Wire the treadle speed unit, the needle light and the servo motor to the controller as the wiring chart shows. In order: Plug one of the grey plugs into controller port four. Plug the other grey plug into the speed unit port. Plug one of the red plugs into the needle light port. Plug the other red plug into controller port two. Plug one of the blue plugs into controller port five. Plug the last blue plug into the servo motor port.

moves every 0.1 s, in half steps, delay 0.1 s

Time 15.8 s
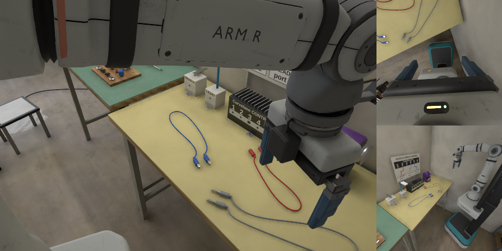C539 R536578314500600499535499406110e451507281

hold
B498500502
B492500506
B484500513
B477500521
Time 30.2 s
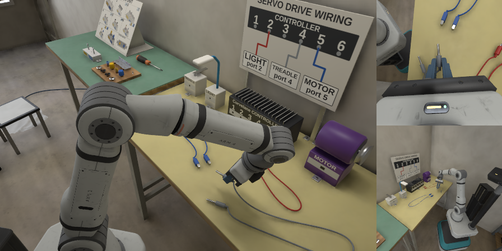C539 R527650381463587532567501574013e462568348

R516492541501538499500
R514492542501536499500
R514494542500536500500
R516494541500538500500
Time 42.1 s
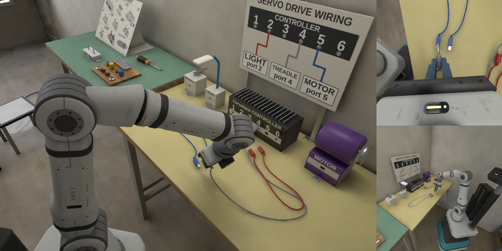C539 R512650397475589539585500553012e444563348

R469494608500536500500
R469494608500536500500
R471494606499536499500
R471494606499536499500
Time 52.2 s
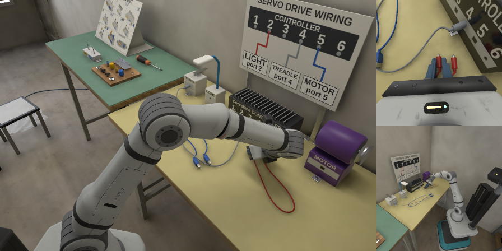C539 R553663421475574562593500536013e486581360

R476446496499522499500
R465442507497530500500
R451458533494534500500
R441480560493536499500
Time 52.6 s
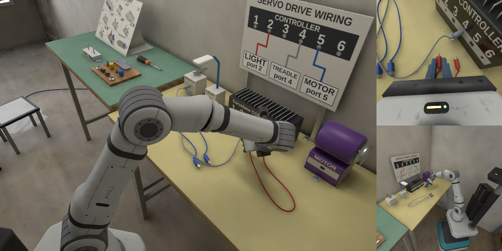C539 R548653421486575565598500521012e475574357

R437496575490536499500
R435498579492536500500
R435500579490536501500
R435500579490536501500
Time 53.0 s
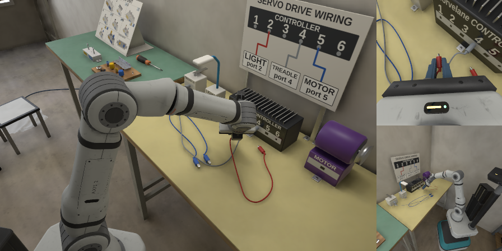C539 R535651436504579561600500494012e458567359

R435500579492536503500
R435500579493536504500
R434502581493536504500
R434502581493538504500
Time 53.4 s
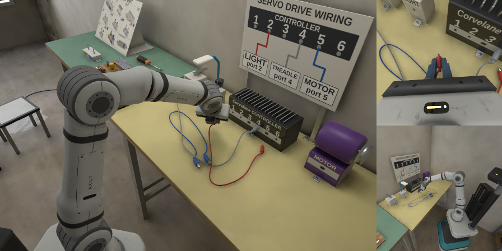C539 R521652453518584552595500467012e449566363

R434502581493538507500
R438502579494536506500
R455504577499536501500
R476508572506536497500
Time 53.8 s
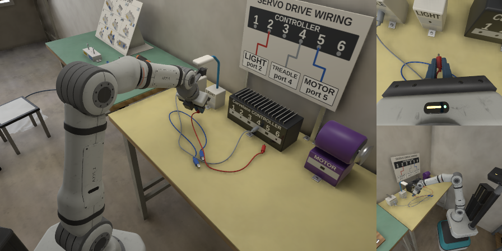C539 R507652470529587540582500443012e446568372

R509512562514530489500
R531512551520524483500
R537510537518518482500
R530508524514512486500
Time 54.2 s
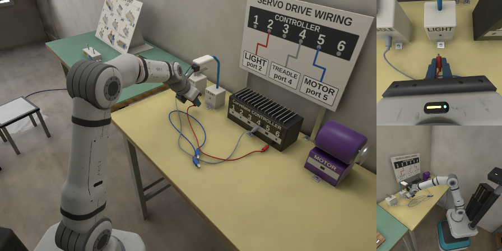C539 R507654484544581539567499426012e447572382

R517504511508506491500
hold
hold
hold
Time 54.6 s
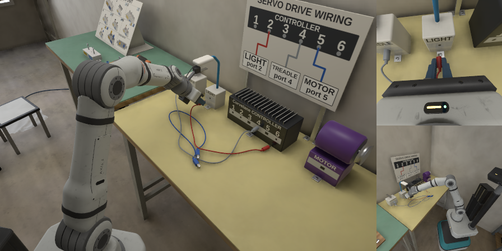C539 R512655487552575541562500422012e448573385

R516492504500502500500
R527486510
R525492511
R516496510
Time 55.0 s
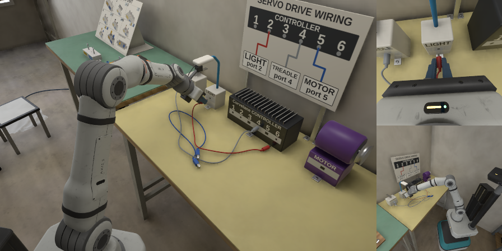C539 R514654488552575541562500421012e449574386

R511498508501500499500
R511500508
R516500510
R518500513
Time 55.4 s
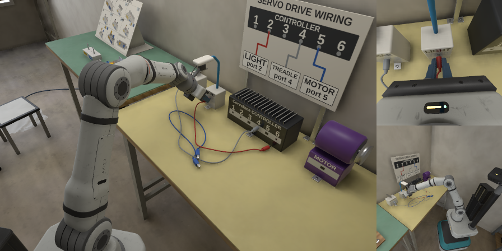C539 R517653490552575541562500421012e450575388

R520500514
R520500514
hold
hold
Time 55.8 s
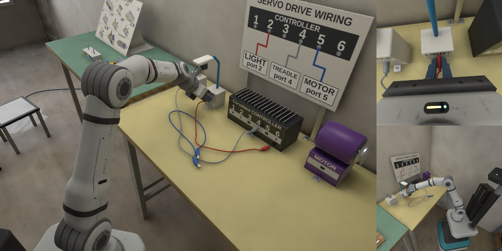C539 R518653491552576540562500421013e451576389

R507500504
R500500497
R499500496
hold
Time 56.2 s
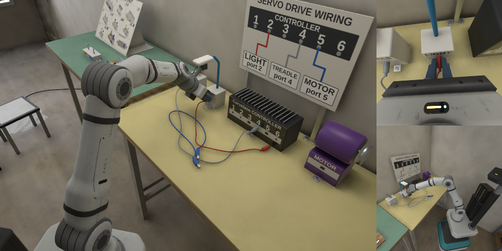C539 R518654491552575541562500421012e451575388

hold
R499500496499500501515
hold
hold
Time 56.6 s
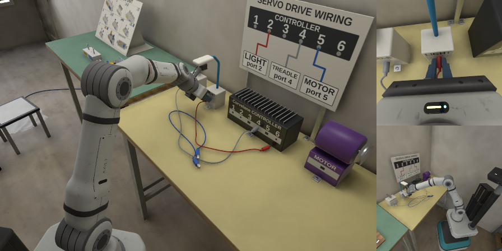C539 R518654491552574542562500422013e451575388

R499498499
hold
hold
R493494493
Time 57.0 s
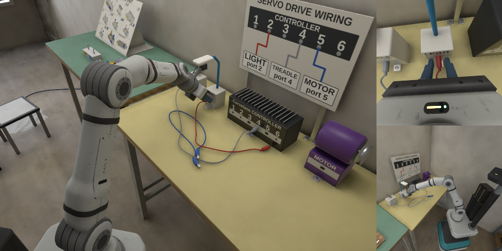C539 R518654491552575541562500422028e451575388

R480484483
R472474463500502500500
R473466436499502501500
R500472418497504503505
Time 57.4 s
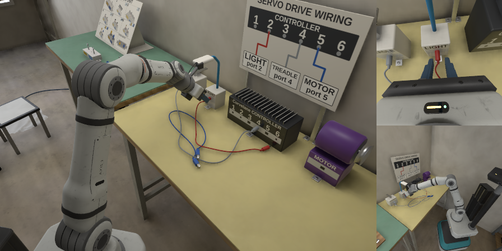C539 R514651487552575541562500421028e448573384

R541486414496506507500
R569502416494508509500
R579506415493508507500
R577504413493506507500
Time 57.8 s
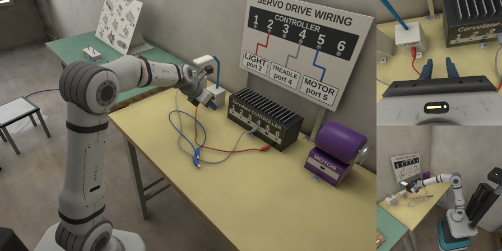C539 R523647467550578536558500419033e447568373

R579504415494506509500
R578504416496508507500
R578504416494508506500
R576506415493508507500
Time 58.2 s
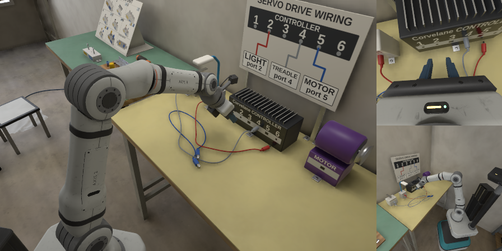C539 R539649449547583531554501416033e451567367

R576504415494508509500
R575506416496510507500
R573512418494512506500
R558520436496516504500
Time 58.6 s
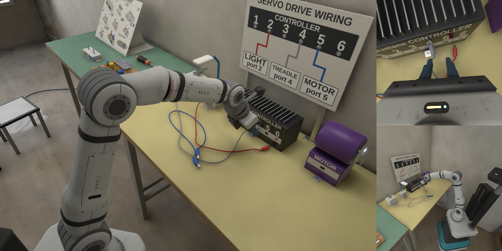C539 R556650430544586525549501413033e458568364

R531528466497520503500
R510526490499518501500
hold
hold
